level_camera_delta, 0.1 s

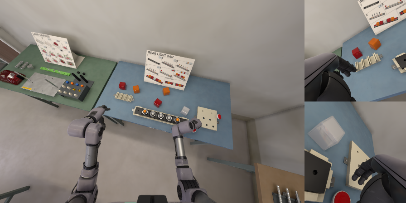R 331 829 149, 31 91 -27, 66 0 75, 61, tips 15 9 124, 24 85 126, 5 85 125, -11 40 66, -27 38 59. L -309 661 181, 0 100 0, 0 0 -100, 96, tips 15 12 123, 26 -105 124, 5 -106 125, -16 -106 122, -40 -102 103. Base. Head 0 66. Camera 892, 0 91 41, 100 0 0

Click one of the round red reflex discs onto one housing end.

R502505498499501501498t500502500i500500500m500499500r500500500l500500500 L500500500t500500500i500500500m500500500 B500500500
